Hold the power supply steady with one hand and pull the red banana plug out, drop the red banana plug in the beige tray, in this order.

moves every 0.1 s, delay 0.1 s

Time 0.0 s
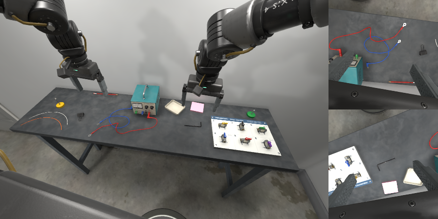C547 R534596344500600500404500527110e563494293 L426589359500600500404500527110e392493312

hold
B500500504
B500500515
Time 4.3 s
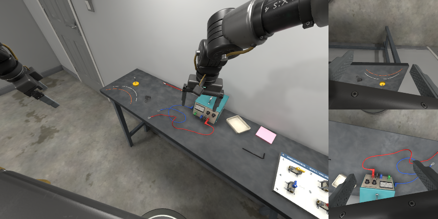C547 R534596344500600500404500527110e563494293 L384592353510595529436484575110e356509276

L498526494507524503500e479539487
L506528496508525503500e482540490
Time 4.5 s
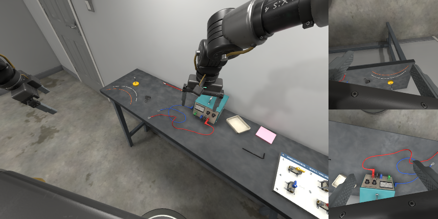C547 R534596344500600500404500527110e563494293 L384598351514594532450478584110e351517274

L514528499509526503500e485541494
L521527502509528504500e488541500
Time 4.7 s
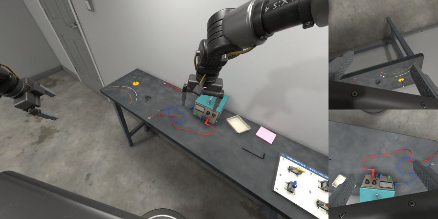C547 R534596344500600500404500527110e563494293 L386604351518592535467472590110e348526272

L527526504510530505500e492541506
L533524507511531506500e495539511
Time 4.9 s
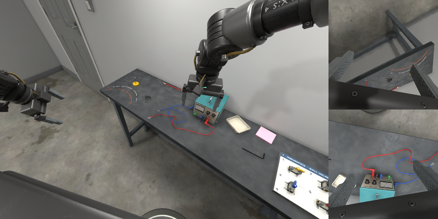C547 R534596344500600500404500527110e563494293 L392610352523590537489464593110e346534273

L537520509512532506500e500536517
L541516510512533507500e501532520
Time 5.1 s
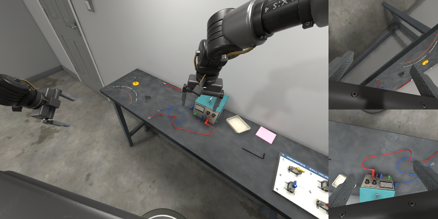C547 R534597344500600500404500527110e563494293 L399614354528588539512457589110e346542276

L544512511514534509500e505528525
L545508511515534510500
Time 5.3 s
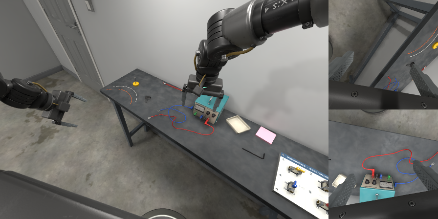C547 R534596344500600500404500527110e563494293 L409617356533586540536450579110e347548282

L545504511515533510500
Re501500500 L543500511516532511500e511514529
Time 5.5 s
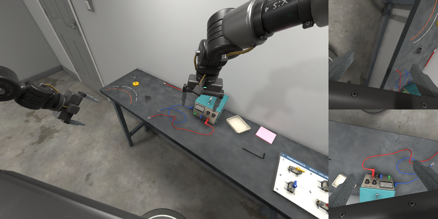C547 R534596344500600500404500527110e563494293 L418618358537584540557445561110e349553287

L541497510516531512500e512508529
L542493511519533514500e515502532
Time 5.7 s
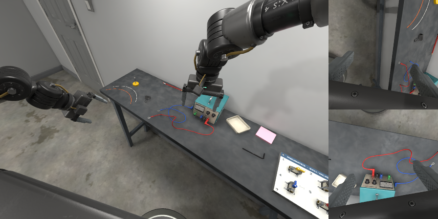C547 R534596344500600500404500527110e563494293 L426618360539582542572445541110e352555293

L539493509518531514500e516498530
L533492508516528514500e515495527
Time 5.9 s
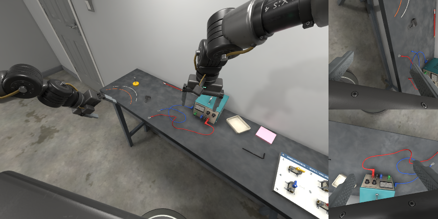C547 R534596344500600500404500527110e563494293 L435616362540581543585449515110e355555299

L529490507515526514500e516493526
L525490506515524513500e515491521
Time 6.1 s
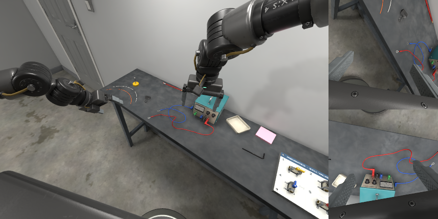C547 R534597344500600500404500527110e563494293 L441614364541580544591458493110e358553305

L522489505514521512500e512490519
L519489504513519512500e513488516
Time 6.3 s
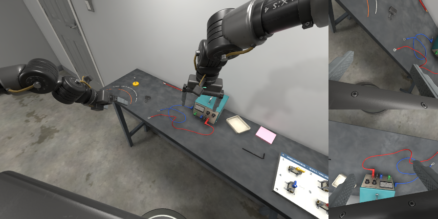C547 R534597344500600500404500527110e563494293 L446612365541579546591468474110e361551309

L516490504512518512500e512488516
L513491505511515511500e510487511
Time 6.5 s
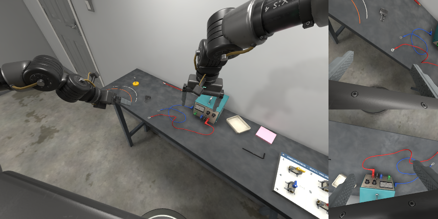C547 R534596344500600500404500527110e563494293 L449610366540578548589479460110e363548312

L510492504509513509500e508488509
L508493503508511508500e508491509
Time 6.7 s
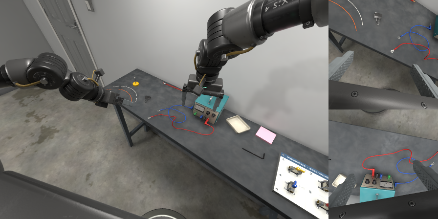C547 R534596344500600500404500527110e563494293 L451608367539577550586489450110e365546314

L506494502506508507500e506492506
L504495501505506505500e505494505
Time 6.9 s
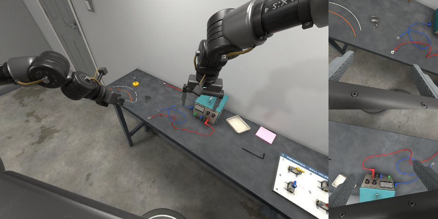C547 R534597344500600500404500527110e563494293 L453607367539577551583496444110e367544316

L502497500503504503500e502497502
L502498500
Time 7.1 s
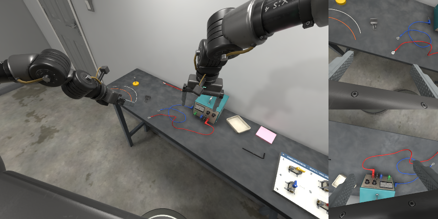C547 R534597344500600500404500527110e563494293 L453606367538577552581499441110e367544316

hold
L500500500500500500500
hold
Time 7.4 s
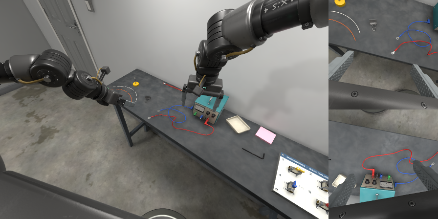C547 R534597344500600500404500527110e563494293 L453607367538577552580500441110e368544317

hold
R500501500501505503500 L505499501
R500503501503512506492 L511499502499500499494
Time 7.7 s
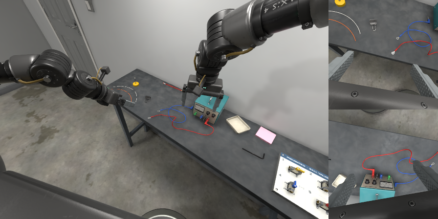C547 R534597344500600500404500528110e564494293 L453607367538577552580500441110e368543317

R501507502504520509500 L520499503498500498500
R501509503506526512486 L527499503498500497488
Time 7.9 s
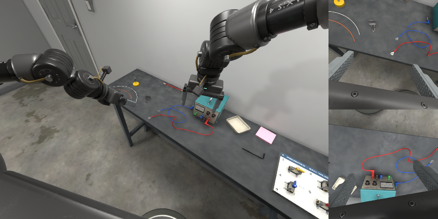C547 R534598345495600503408494538109e571496294 L456607368539577551580498441110e371543320

R500509504507530515500e547516502 L533498505498500496500
R501509505508533516494e552521502 L537498505497500495494
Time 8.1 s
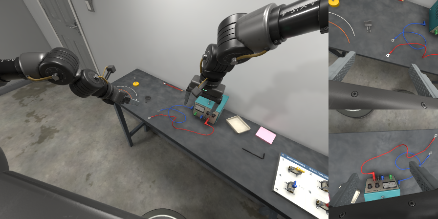C547 R534600345487599510418484555096e579498294 L462606368541577550580496441098e375543324

R502509505508533516500 L539498505497500495500
R502509505508533516493 L540498506497500495495e529495521
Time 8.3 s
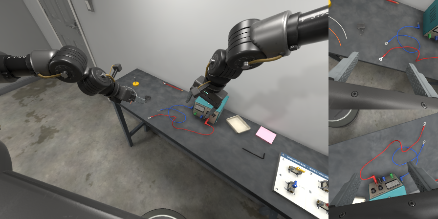C547 R534601346479596519437472572090e589503294 L470606370544576548580491441092e381542329

R501509505508533516500 L540498506497500495500
R501509505508534517494 L539497506497500495494
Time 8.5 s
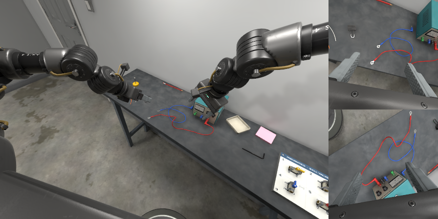C547 R534603348474592531459461583083e595507294 L479605371546576546580487441087e387541333

R503509505508533516500 L539498505497500495500
R504510505508533516494e509516505 L539499505497500494494
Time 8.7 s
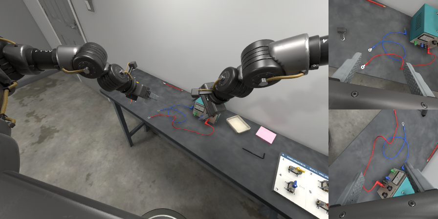C547 R535605349473586543486453587077e600511295 L487605372549575544579483442081e394541337

R504510506508533516500e499515508 L539499506497500494500
R504510505508534516494 L539499506497500495494
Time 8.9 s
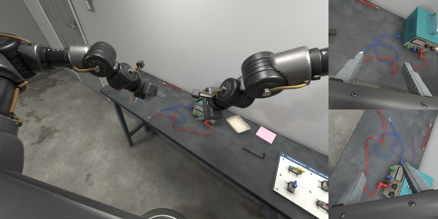C547 R536607350475580554513447584071e600514296 L495605373552574543579478442075e400542340

R505509505508533516500 L539499506497500495500
R506510504508533516494 L539499505497500495494
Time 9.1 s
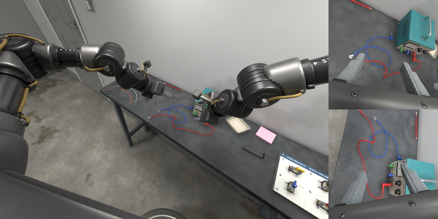C547 R537610351480574564538446575065e597517299 L504604374555573541578474443069e407543342

R507511504507533515500 L538500505497500495500e528504509
R506511504507534515493 L539500506497500494494e531503509
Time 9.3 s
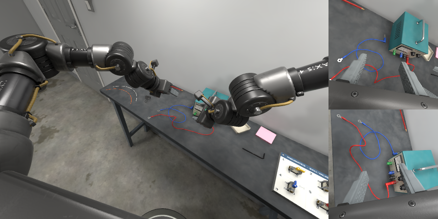C547 R538612352488569572561448560059e591520302 L512604375557572539577470443063e413544344

R506511503508534515500 L538501506497500495500
R507512503508534515494e441521516 L538501505498500495494
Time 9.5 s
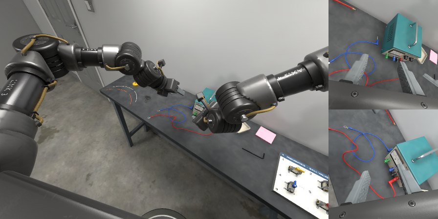C547 R539614352498564577579454540052e579523306 L521605377560571537575465444057e419545346

R507512503508534515500e441522512 L539500505498500494500
R508512502508534515494e436516506 L540500506497499495495
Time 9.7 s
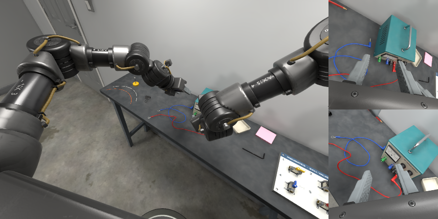C547 R541617353510560579591462518046e569527309 L529605378562569536574462445051e426546347

R509512501508535515500e441514502 L539500506497499495500
R508512500508535515494e448511498 L537500505497500495496
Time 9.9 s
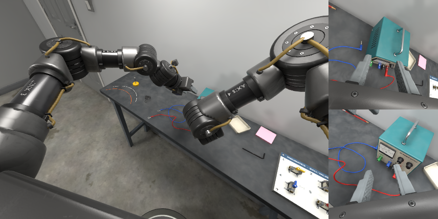C547 R542619353522558579596472494040e556530309 L537605379565568534573458446046e433548347

R508512499508533514500e461513498 L533500505498500495500
R507511499507531513500e474515499 L528501504498500496500
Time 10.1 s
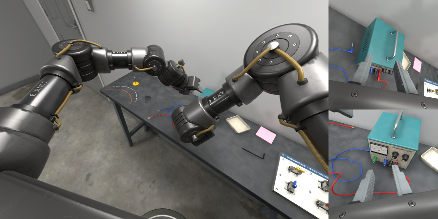C547 R544622353534557575594485469034e548532309 L545605380567566533571454447042e439549348

R506509499505524510500e486513500 L521500503499500497500
R504507499503516507500e490506499 L515500502499500498500
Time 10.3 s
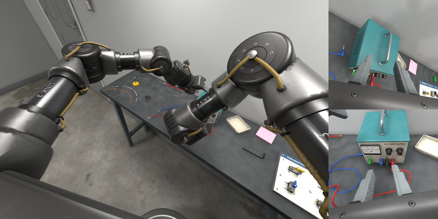C547 R545625353544557569586495449034e545536309 L550606381569565532570451448042e443551347

R503503500501508504500e495502499
R501500500501503501497 L502499499500500500497
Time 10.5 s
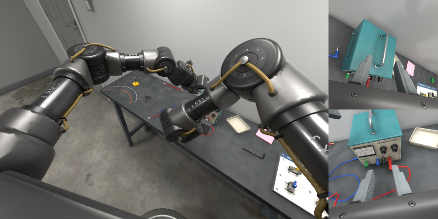C547 R546626353548558566581500441034e544536309 L553605381570565531570450448042e444551347

R500499499500500500497 L500499499500500500497
R500500499500500500497 L500500500
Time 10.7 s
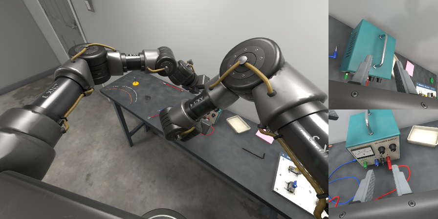C547 R546626353549557566580500440032e544536309 L553605381570565531570450448039e444551347

R500500500500500500500
hold
